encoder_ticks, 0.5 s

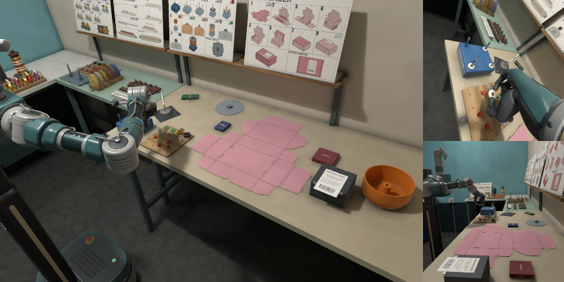R joints 63 74 -62 117 85 -58 -4, 484 -212 116, 1 -1 -100, 71 70 0, 9, tips 18 30 107, 18 63 108, 6 45 63, -10 42 56, -22 41 51. Torso joints 651. Base. Camera -198 -1174 834, 60 53 -60, 60 -79 -9
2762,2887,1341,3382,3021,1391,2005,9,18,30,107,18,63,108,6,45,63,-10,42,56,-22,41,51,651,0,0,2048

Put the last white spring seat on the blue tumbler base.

2814,2624,1336,3228,3225,1189,1533,0,17,35,104,19,54,104,6,45,63,-10,42,56,-21,41,52,651,0,0,2048
